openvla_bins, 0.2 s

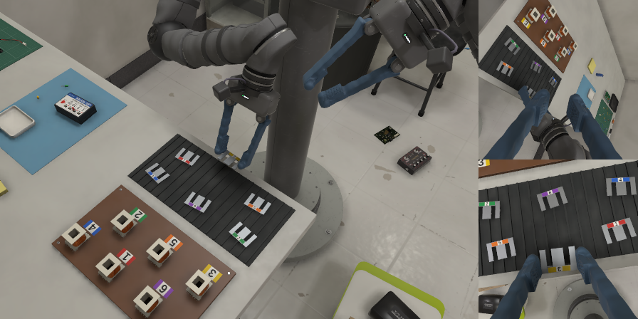R -13 -12 883, -28 82 50, -78 -49 38, 47. L 125 -110 644, -75 50 44, -67 -59 -46, 25. Camera 748, 0 -61 -79

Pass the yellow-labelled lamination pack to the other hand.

128 128 128 128 128 128 93 128 128 128 128 128 128 51
